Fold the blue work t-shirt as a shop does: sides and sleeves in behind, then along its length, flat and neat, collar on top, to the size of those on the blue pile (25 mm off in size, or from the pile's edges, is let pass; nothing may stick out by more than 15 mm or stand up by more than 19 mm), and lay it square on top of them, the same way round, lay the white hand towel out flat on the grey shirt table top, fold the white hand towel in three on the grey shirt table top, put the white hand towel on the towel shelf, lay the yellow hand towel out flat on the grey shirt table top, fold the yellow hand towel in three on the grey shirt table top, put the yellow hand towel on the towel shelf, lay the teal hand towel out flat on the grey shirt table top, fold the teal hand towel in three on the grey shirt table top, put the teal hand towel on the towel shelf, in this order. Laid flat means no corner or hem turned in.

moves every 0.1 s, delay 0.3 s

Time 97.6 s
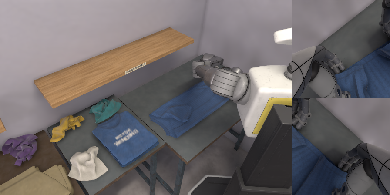C543 R664782577494600494568508573054t513516634i525585635m507586635r488586631e700732487 L635781612493600495424491435054t513484634i525414635m507414635r489414631e582697525

R500503499 L500504498
R500503498t500502500i500499500m500499500r500498500 L500503498t500498500i500502500m500502500r500502500
R499503498t500504500i500498500r500496500 L499502497t500496500m500501500r500504500
R499503497t501512499i500493500m500497500r500495500 L498502496t501487499i499506500m500503500r500505500
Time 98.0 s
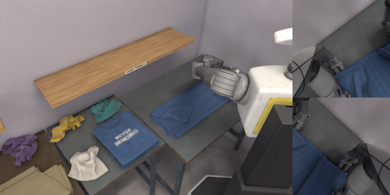C543 R664783577494600495568508573054t513516634i525585635m507586635r488586631e699731487 L635782612494600494426492433054t513484634i525414635m507414635r489414631e584697524

R498503497t502523495i499487498m500493499 L497502495t502477495i499513498m500506499r500504500
R497503496498500501500t503533490i499479496m499489498r500497500 L496502495499500501500t503468491i499520496m500511498r500504500
R498502496t502526492i499481496m499489498r500495500 L496501495t502476493i499516497m500511499r500506500
R499501496t500511497i499490498r500493500 L497500495499500502500t499491498i499508499r500507500
